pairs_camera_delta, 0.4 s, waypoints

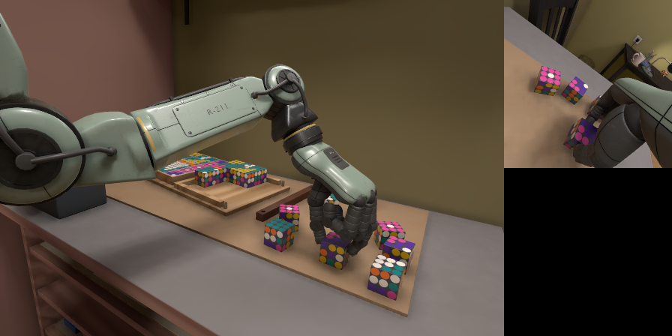R 142 120 501, -4 96 29, 81 20 -56, 20, tips 19 28 148, 20 82 150, 8 52 85, -13 49 75. Base. Camera 296, 4 -96 -28

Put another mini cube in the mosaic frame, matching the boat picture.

position x=+1 y=-29 z=-9 rotation rx=+0.2 ry=+0.0 rz=+0.2 grip=-15 thumb thumb_x=+1 thumb_y=+12 thumb_z=-2 index index_x=+2 index_y=-11 index_z=-3 middle middle_x=+0 middle_y=+0 middle_z=-7 ring ring_x=+0 ring_y=+1 ring_z=-5 | base forward=+0 left=+0 turn_left=+0.0
